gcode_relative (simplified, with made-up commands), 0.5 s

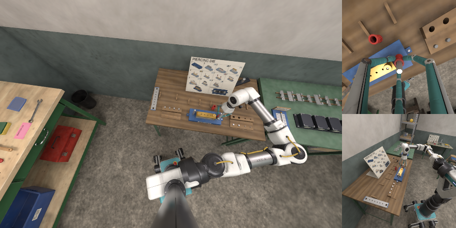R 355 -488 67, -1 -1 -100, -99 -11 1, 25, tips 0 -18 199, 16 10 200, -17 10 199. Base. Camera 134 -26 938, 36 -9 -93, -26 -97 -1

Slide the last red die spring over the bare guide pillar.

G91 G1 X0.0 Y0.0 Z0.0 A0.0 B0.0 C0.0 S39.4
M100 (thumb) 0.0 -8.3 0.6
M100 (index) 7.1 4.8 0.7
M100 (middle) -6.0 4.7 0.7
